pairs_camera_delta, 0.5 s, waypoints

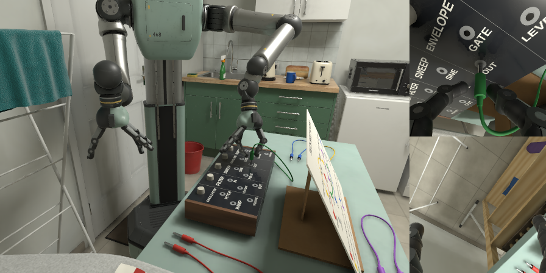R -272 47 774, -2 93 36, 96 -8 27, 126, tips 0 -76 145, 23 103 129, 0 74 147, -23 103 129. L 165 56 887, 3 100 -9, 99 -2 16, 21, tips 0 20 145, 23 -102 129, 0 -19 147, -23 -103 129. Base. Camera 1281, 1 -93 -36

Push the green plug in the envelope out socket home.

R: position x=+0 y=+0 z=+0 thumb thumb_x=+0 thumb_y=+0 thumb_z=+0 index index_x=+0 index_y=-1 index_z=+0 ring ring_x=+0 ring_y=-1 ring_z=+0 | L: position x=+1 y=-9 z=-5 rotation rx=+0.1 ry=+0.0 rz=-0.1 grip=-1 thumb thumb_x=+0 thumb_y=+0 thumb_z=+0 index index_x=+0 index_y=+0 index_z=+0 middle middle_x=+0 middle_y=+1 middle_z=+0 ring ring_x=+0 ring_y=+0 ring_z=+0 | base forward=+0 left=+0 turn_left=+0.0
